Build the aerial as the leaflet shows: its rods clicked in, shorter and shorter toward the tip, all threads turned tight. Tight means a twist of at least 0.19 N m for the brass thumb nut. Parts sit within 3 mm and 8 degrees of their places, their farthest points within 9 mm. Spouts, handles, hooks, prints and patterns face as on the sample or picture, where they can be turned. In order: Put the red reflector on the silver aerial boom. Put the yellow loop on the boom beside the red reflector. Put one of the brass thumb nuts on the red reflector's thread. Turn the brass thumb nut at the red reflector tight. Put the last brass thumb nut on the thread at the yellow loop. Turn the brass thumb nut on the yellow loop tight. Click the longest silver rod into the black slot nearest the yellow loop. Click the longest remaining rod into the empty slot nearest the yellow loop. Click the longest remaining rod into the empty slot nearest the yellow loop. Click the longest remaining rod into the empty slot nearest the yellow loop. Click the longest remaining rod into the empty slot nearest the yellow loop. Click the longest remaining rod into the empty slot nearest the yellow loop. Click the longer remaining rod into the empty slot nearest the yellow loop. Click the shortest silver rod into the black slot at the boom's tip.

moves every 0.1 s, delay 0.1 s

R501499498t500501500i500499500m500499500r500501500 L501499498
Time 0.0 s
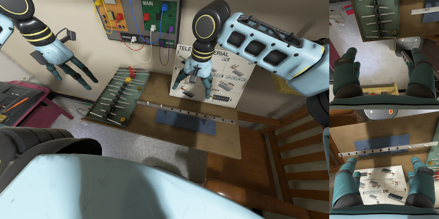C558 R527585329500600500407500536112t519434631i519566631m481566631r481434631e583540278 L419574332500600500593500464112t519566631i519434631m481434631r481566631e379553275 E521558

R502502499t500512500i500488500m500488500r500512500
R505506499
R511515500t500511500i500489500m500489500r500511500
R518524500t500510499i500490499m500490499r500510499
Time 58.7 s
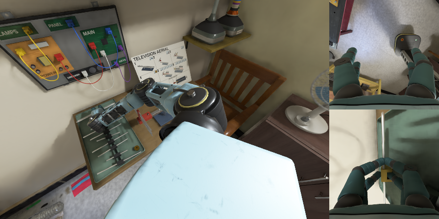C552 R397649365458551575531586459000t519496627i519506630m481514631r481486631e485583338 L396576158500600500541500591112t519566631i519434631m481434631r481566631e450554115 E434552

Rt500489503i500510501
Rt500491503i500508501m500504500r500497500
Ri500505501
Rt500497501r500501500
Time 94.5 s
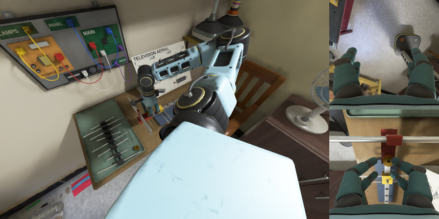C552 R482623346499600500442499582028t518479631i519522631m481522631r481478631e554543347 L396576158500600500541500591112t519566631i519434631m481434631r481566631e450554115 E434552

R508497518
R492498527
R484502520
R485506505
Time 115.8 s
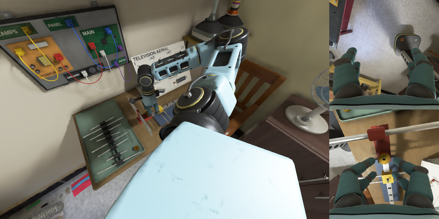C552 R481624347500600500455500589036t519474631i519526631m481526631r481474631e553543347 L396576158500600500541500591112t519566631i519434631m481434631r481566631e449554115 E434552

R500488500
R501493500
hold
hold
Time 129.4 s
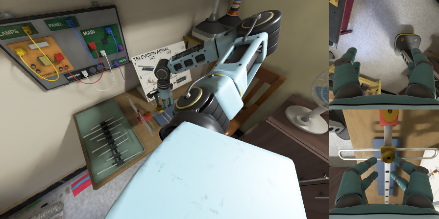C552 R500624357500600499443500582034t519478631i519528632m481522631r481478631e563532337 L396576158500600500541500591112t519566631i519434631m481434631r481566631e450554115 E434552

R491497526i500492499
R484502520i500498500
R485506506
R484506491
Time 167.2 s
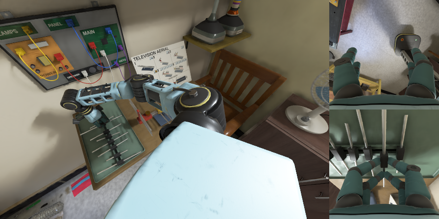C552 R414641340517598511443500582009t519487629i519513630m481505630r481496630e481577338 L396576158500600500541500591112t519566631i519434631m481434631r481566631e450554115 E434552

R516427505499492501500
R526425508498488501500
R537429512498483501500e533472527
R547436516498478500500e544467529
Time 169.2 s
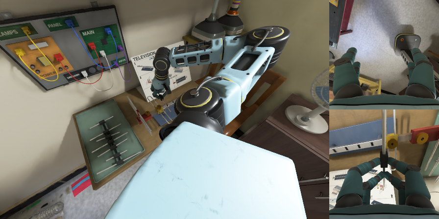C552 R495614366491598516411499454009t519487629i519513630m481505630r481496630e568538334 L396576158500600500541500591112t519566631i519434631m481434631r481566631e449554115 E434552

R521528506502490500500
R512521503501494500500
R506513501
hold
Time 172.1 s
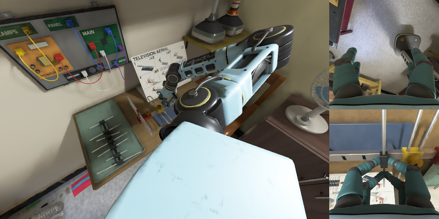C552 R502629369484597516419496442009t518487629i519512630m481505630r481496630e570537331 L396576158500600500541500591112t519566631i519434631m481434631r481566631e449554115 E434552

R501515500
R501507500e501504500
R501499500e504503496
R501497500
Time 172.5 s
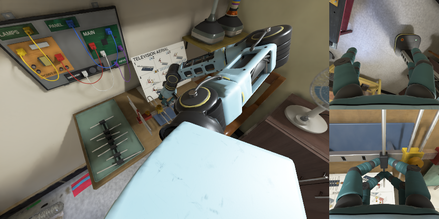C552 R502630369484597516419496442009t518487629i519512630m481505630r481496630e570538333 L396576158500600500541500591112t519566631i519434631m481434631r481566631e449554116 E434552

hold
hold
hold
hold
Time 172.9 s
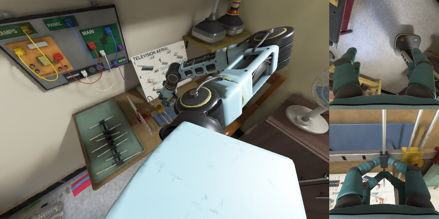C552 R502629368484598515419496442009t518488629i519513630m481505630r481496630e571538330 L396576158500600500541500591112t519566631i519434631m481434631r481566631e449554115 E434552

Rt500515493i500476487m500477486r500523486
Rt500501500i500501500m500499500r500499500
Rt500498500i500502500m500502500r500498500
Rt500496500i500504500m500504500r500496500
Rt500491500i500507500m500514500r500487500
R500499500t500490501i500508500r500487500
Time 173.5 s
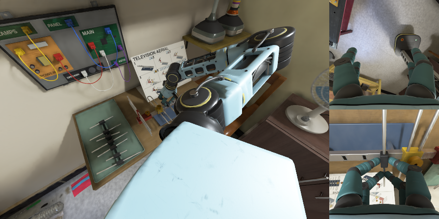C552 R502629368484597516419496442015t518485630i519516631m481508631r481493631e571538330 L396576158500600500541500591112t519566631i519434631m481434631r481566631e449554115 E434552

Rt500495501i500504500m500511500r500488500
Rt500500501
hold
hold
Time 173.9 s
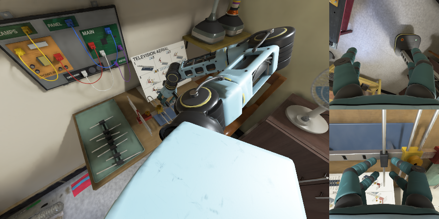C552 R502628368484597515419496442029t518477631i519522631m481520631r481480631e571538330 L396576158500600500541500591112t519566631i519434631m481434631r481566631e449554115 E434552

Rm500501500
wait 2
R501494499
R501487499
R500475499500499500500
R498463498500498500500
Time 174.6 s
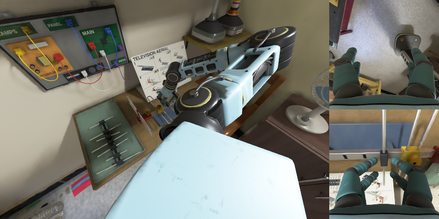C552 R502627368484598515419496442027t518479631i519522631m481522631r481479631e571538330 L396576158500600500541500591112t519566631i519434631m481434631r481566631e449554115 E434552

R491453493500494499500
R483448485500489499500
R470450475500482498500e498503504
R460456465500476497500
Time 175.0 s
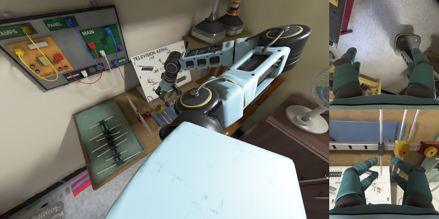C552 R500614366484598515422496438027t518479631i519522631m481522631r481479631e573535326 L396576158500600500541500591112t519566631i519434631m481434631r481566631e449554115 E434552

R452465457500472497500
R448474452499470497500
R447482447499469498500
R447488444499469499500
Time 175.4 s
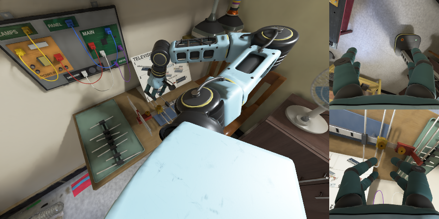C552 R486602355484598511441499419027t518479631i519522631m481522631r481479631e569538333 L396576158500600500541500591112t519566631i519434631m481434631r481566631e449554115 E434552

R448494441500470499500
R449498439500471500500
R452503436500471500500
R454507434499471501500
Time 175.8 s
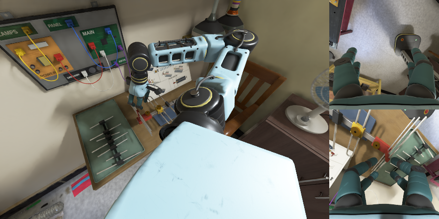C552 R469599337484599505470500405027t518479631i519522631m481522631r481479631e554544346 L396576158500600500541500591112t519566631i519434631m481434631r481566631e449554115 E434552

R458511433499471501500
R461516432499472501500e421536514
R465522432499472502500e424534505
R468529434500472502500e427533497
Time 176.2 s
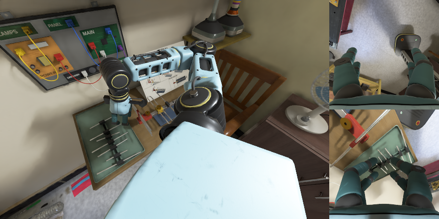C552 R455603316483599499501499400027t518479631i519522631m481522631r481479631e530556355 L396576158500600500541500591112t519566631i519434631m481434631r481566631e449554115 E434552

R473539437500473503500
R477547442500474503500
R483555451499478503500
R488558462499483502500
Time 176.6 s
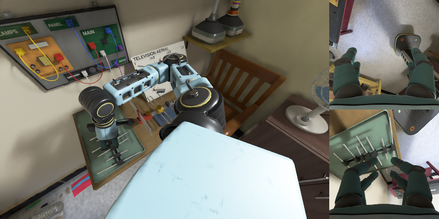C552 R445614297482598494530500405027t518479631i519522631m481522631r481479631e509567354 L396576158500600500541500591112t519566631i519434631m481434631r481566631e450554115 E434552

R494555475499488502500
R498548485
R500537493500496501500
R501527498
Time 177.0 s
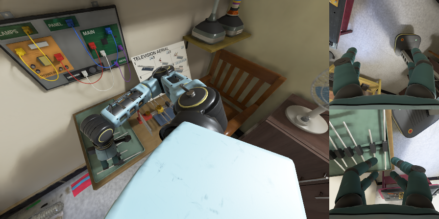C552 R442631286482598491545500411027t518479631i519522631m481522631r481479631e502576349 L396576158500600500541500591112t519566631i519434631m481434631r481566631e450554115 E434552

R501516500500499501500
hold
hold
hold
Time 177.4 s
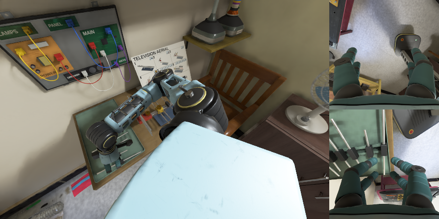C552 R442637286482598491546500411027t518479631i519522631m481522631r481479631e502579348 L396576158500600500541500591112t519566631i519434631m481434631r481566631e450554115 E434552

hold
R501499500
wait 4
R502503501t500503499i500496499m500495499r500504499
R502508501t500511496i500483494m500483494r500517494
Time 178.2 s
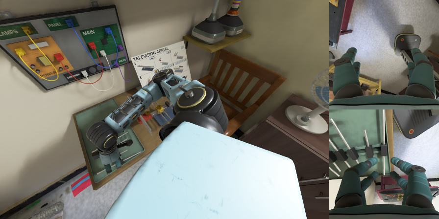C552 R441638286482598491546500411027t518479631i519522631m481522631r481479631e502579348 L396576158500600500541500591112t519566631i519434631m481434631r481566631e450554115 E434552

R502516501t500505499i500493498m500493498r500507498
R502522500t500512496i500481493m500482493r500519493
R502524500t500495502i500507503m500507503r500493503
R502523500
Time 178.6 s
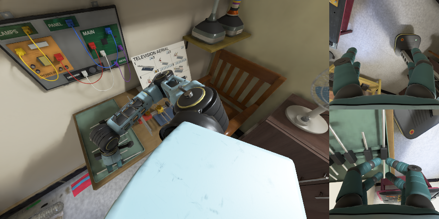C552 R442643286482598491546500411003t518489628i519508627m481508627r481493627e502580348 L396576158500600500541500591112t519566631i519434631m481434631r481566631e450554115 E434552

R501517500
R501512501i500506502
R501507501
hold
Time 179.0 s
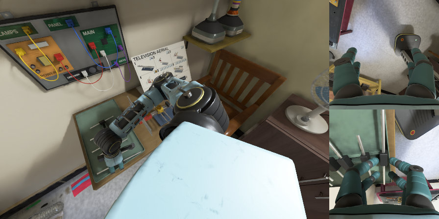C552 R442648286482598491546500411021t518481630i519518631m481518631r481482631e503582347 L396576158500600500541500591112t519566631i519434631m481434631r481566631e450554115 E434552

hold
hold
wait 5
Rt500504500i500495500m500495500r500504500
R501501500
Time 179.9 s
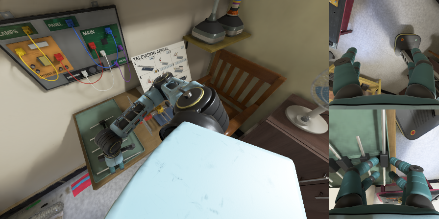C552 R442649286482598491546500411021t518481631i519518631m481518631r481482631e503583347 L396576158500600500541500591112t519566631i519434631m481434631r481566631e450554115 E434552

Ri500495500r500504500
Rt500504500i500495500m500495500r500504500
Rt500499500i500501500m500495500r500504500
Ri500501500r500504500
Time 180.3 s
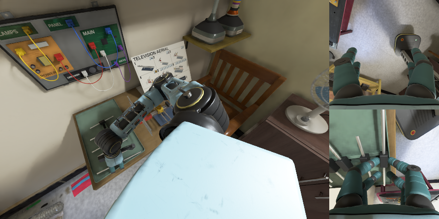C552 R442649286482598491546500411013t518485631i519514632m481512631r481486631e503583347 L396576158500600500541500591112t519566631i519434631m481434631r481566631e450554115 E434552

Rm500495500r500504500
Rm500495500r500504500
Rm500495500r500504500
Rt500499500r500504500
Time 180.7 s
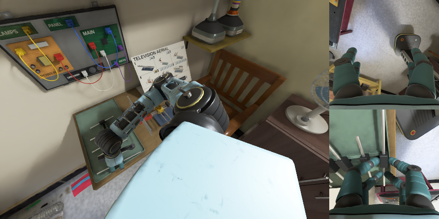C552 R442649286482598491546500411016t518483631i519515631m481507631r481491631e503583347 L396576158500600500541500591112t519566631i519434631m481434631r481566631e450554115 E434552

Rr500505500
Rt500511496i500481492m500483491r500516492
Rt500504501i500494500m500498500r500504500
Rt500501500i500497499m500496498r500504498
Rt500512495i500480490m500478488r500522488
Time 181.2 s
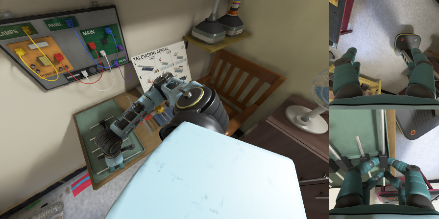C552 R442649286482598491546500411012t518485631i519512631m481505631r481494631e503583347 L396576158500600500541500591112t519566631i519434631m481434631r481566631e450554115 E434552

Rt500524486i500464475m500464472r500536472
Rt500529482i500459467m500459462r500541463
Rt500527483i500460468m500460463
Rt500527484i500459467m500459463r500541464
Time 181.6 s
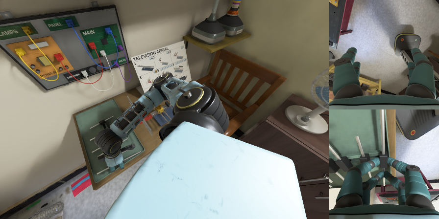C552 R442649286482598491546500411009t518486629i519512631m481504631r481495631e503583347 L396576158500600500541500591112t519566631i519434631m481434631r481566631e450554115 E434552

R502499500
hold
hold
R501499501
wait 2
R501494501
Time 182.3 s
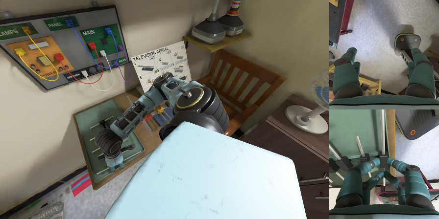C552 R442649286482598491546500411009t518487629i519512631m481504631r481495631e503583347 L396576158500600500541500591112t519566631i519434631m481434631r481566631e450554115 E434552

R502486501
R502471501
R502457502500501500500
R503441507500503500500
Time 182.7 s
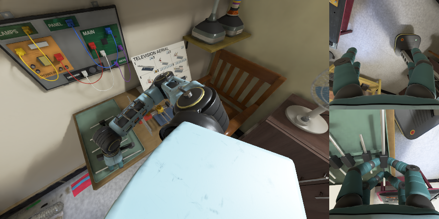C552 R442644286481598491546500411009t518487629i519512631m481504631r481495631e503581347 L396576158500600500541500591112t519566631i519434631m481434631r481566631e450554115 E434552

R506429514500506499500e503469513
R511425526500511498500e513463516
R517426537500516498500
R523435549500520497500
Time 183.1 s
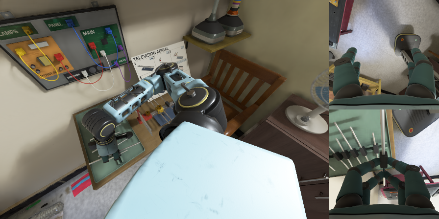C552 R444622291481598492539500408009t518487629i519512631m481504631r481495631e505573351 L396576158500600500541500591112t519566631i519434631m481434631r481566631e450554115 E434552

R528444558500523497500
R534456565501526497500
R538465569501527497500
R543474571501528498500
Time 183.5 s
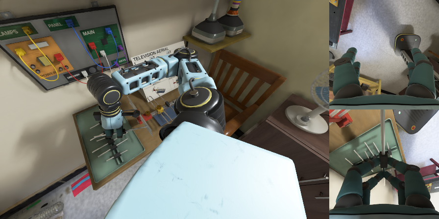C552 R452605309482598497515499401009t518487629i519512631m481504631r481495631e520561356 L396576158500600500541500591112t519566631i519434631m481434631r481566631e450554115 E434552

R546480572501528498500t501526486
R550486571501528499500
R553491570501528499500e574466462
R556496568501529499500e568472457
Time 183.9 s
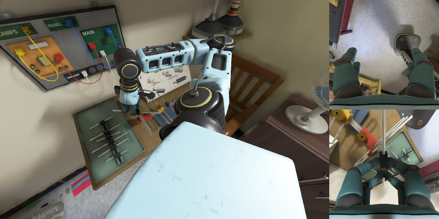C552 R466599331484599502485500401009t519487629i519512631m481504631r481495631e546548351 L396576158500600500541500591112t519566631i519434631m481434631r481566631e449554115 E434552

R558501565502529500500e558477454
R560506562502530500500e550480454
R562511560502530500500e539483457
R562517557502531501500e532486460
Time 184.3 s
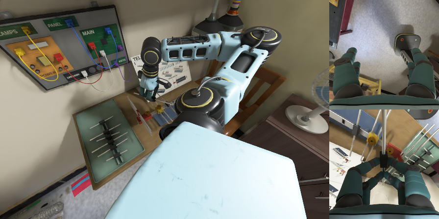C552 R484600351485599508456500410009t519487629i519512631m481504631r481495631e565540337 L396576158500600500541500591112t519566631i519434631m481434631r481566631e449554115 E434552

R562524554502531501500
R558533548502529502500
R552540541502527502500
R541544531502521501500
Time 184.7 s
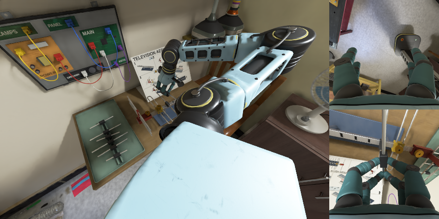C552 R502607368487598513429500429009t519487629i519512631m481504631r481495631e574536326 L396576158500600500541500591112t519566631i519434631m481434631r481566631e449554115 E434552

R529543521502515500500
R518536512502509500500
R510527506501505500500
hold
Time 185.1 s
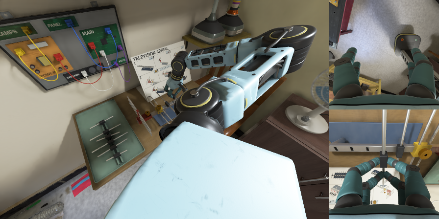C552 R511620374488598517419500441009t519487629i519512631m481504631r481495631e575535324 L396576158500600500541500591112t519566631i519434631m481434631r481566631e449554115 E434552

R502508501
hold
Rt499526485i500458466
hold
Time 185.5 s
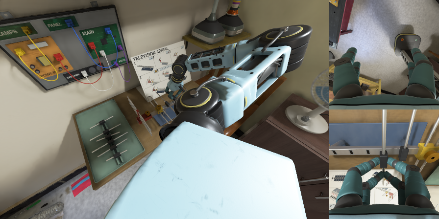C552 R512623375488598517418500443009t519487629i519512631m481504631r481495631e574536326 L396576158500600500541500591112t519566631i519434631m481434631r481566631e449554115 E434552

hold
hold
hold
R500499499
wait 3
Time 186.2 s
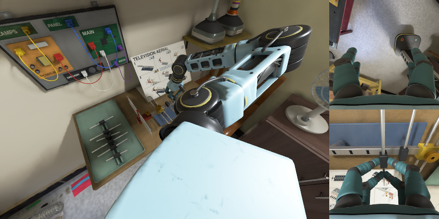C552 R512623375488598517418500443009t518487629i519512631m481504631r481495631e574536326 L396576158500600500541500591112t519566631i519434631m481434631r481566631e449554115 E434552

R500502499500500501500e502504499
R500504498499500502500
R500506498499500503500
R499506498499500503500
R500506499499501503500
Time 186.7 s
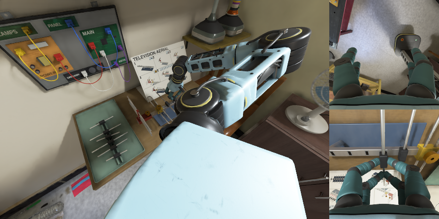C552 R511624374487598517418499443009t518487629i519512631m481504631r481495631e574537325 L396576158500600500541500591112t519566631i519434631m481434631r481566631e449554115 E434552

R500507499
R500507499
R500507499
R501506499
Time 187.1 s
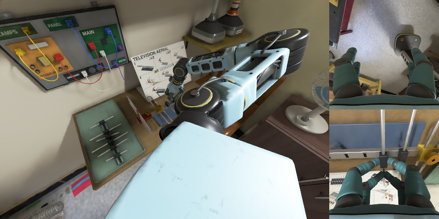C552 R511626374484597516418496443009t518487629i519512631m481504631r481495631e574537326 L396576158500600500541500591112t519566631i519434631m481434631r481566631e449554115 E434552

R501505500
R501508500
R500511500
R500514499
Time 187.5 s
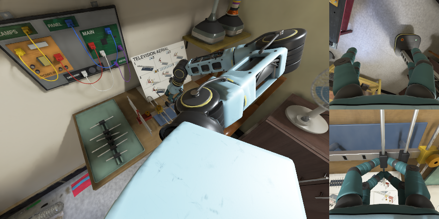C552 R511628374484597516418496443009t518487629i519512631m481504631r481495631e574538326 L396576158500600500541500591112t519566631i519434631m481434631r481566631e449554115 E434552

R501516499
R501516499
Rt501527485i500460469
R501506500
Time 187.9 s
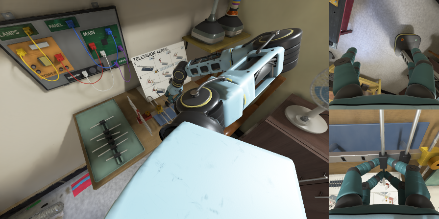C552 R511630375484597517418496443009t518486629i519511630m481504631r481495631e573538329 L396577158500600501541500591112t519566631i519434631m481434631r481566631e449554116 E434552

R501498500
R501497500
R501497499500499500500
hold
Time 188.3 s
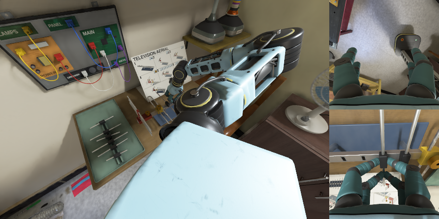C552 R511629374485598516418496443009t518486629i519511630m481504631r481495631e574537327 L396576158500600500541500591112t519566631i519434631m481434631r481566631e449554115 E434552

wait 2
Rt500521489i500467478m500467475r500534475
Rt500508497i500487494m500487493r500513493
Rt500499500i500501500m500501500r500499500
R501498499t500497500i500503500m500503500r500497500
